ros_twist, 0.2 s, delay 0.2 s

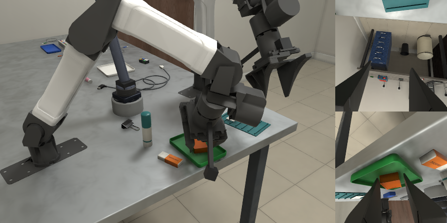R 323 -20 21, -50 33 -80, -56 -83 2, 45. L 398 174 124, 60 -23 -77, 35 94 -1, 72. Camera 684 -465 440, -64 60 -48, 69 72 -2

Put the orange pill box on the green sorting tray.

right_twist: {linear: {x: 0.081, y: -0.060, z: 0.200}, angular: {x: 0.32, y: -0.45, z: -0.25}}
right_gripper: {position: 0.055}
left_twist: {linear: {x: 0.000, y: 0.000, z: 0.000}, angular: {x: 0.00, y: 0.00, z: 0.00}}
left_gripper: {position: 0.072}
